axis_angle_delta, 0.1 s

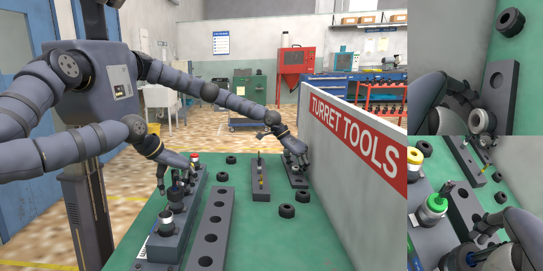R 372 -176 132, 0 0 -100, 76 65 0, 57, tips 14 7 125, 23 79 126, 6 79 126, -10 42 57, -22 41 52. L 725 239 43, 17 19 -97, -76 65 0, 33, tips 15 -22 125, 23 -70 125, 7 -70 125, -10 -40 66, -22 -39 59. Base. Camera 646 -811 494, -27 92 -29, 96 27 -4

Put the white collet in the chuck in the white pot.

right position: 0.1 0.0 2.6; gripper: 6.0; thumb: 0.1 0.2 0.0; index: 0.0 0.4 0.0; middle: 0.0 0.4 0.0; ring: 0.0 -0.1 0.5; little: 0.1 -0.1 0.4
left position: 0.0 0.0 -0.1; gripper: 2.4; thumb: 0.0 -0.5 0.0; index: 0.0 0.5 0.0; middle: 0.0 0.5 0.0; ring: 0.0 0.0 0.0; little: 0.0 0.0 0.0
base: 0.0 0.0 0.0
